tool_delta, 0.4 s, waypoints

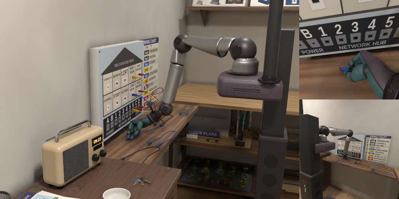R -95 610 1684, -43 73 -52, -77 0 63, 2, tips 16 34 124, 16 56 126, 6 44 66, -10 40 59, -21 40 53. Base. Camera 624, 0 24 97, 100 -1 0

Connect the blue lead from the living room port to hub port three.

R510497492500499503498t501516495i503485494m500501498r499502498l500501499 B500500500
